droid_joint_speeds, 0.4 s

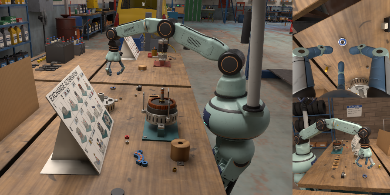R joints 23 57 44 1 71 -151, 635 -280 96, 5 -4 -100, -61 79 -6, 45, tips 0 -31 135, 26 15 133, -26 15 133. Torso joints 309. Base. Camera 358 1418 536, 4 -95 -32, -100 -5 3

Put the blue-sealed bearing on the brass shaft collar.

[0.01, 0.19, -0.28, 0.04, 0.21, 0.03, 0.67, 0.000, -0.008, -0.008, 0.013, 0.008, 0.006, -0.016, 0.008, 0.005, 0.000, 0.000, 0.000, 0.000]
